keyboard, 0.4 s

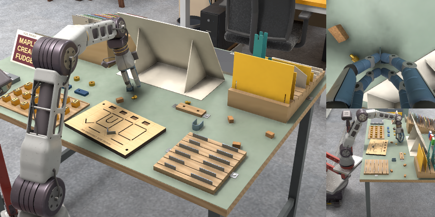R -140 888 1623, 24 97 3, -15 1 99, 0, tips 18 -7 146, 18 7 146, -18 6 146, -18 -5 146. Base. Camera 1758, -1 53 85, 100 3 0

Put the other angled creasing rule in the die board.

> r17
